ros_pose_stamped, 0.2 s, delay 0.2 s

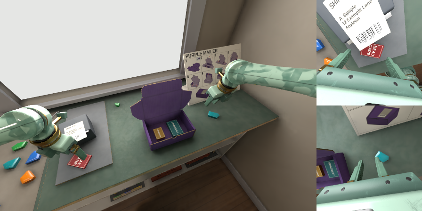R 585 -264 917, 25 9 -97, 35 -94 1, 34. L 348 341 873, 0 0 -100, -20 -98 0, 102. Base. Head 0 46. Camera 162 0 1336, 69 0 -72, 0 -100 0
right_pose: {position: {x: 0.5853, y: -0.2640, z: 0.9171}, orientation: {x: -0.976, y: -0.176, z: -0.129, w: 0.020}}
right_gripper: {position: 0.0342}
left_pose: {position: {x: 0.3480, y: 0.3410, z: 0.8732}, orientation: {x: -0.995, y: 0.100, z: 0.001, w: 0.002}}
left_gripper: {position: 0.1021}
base: {forward: 0.0000, left: 0.0000, turn_left: 0.000}
head: {pan: -0.002, tilt: 0.804}

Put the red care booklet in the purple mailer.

right_pose: {position: {x: 0.5854, y: -0.2640, z: 0.9170}, orientation: {x: -0.976, y: -0.176, z: -0.129, w: 0.020}}
left_pose: {position: {x: 0.3467, y: 0.3346, z: 0.8530}, orientation: {x: -0.995, y: 0.100, z: 0.001, w: 0.002}}
left_gripper: {position: 0.1100}
base: {forward: 0.0000, left: -0.0002, turn_left: 0.000}
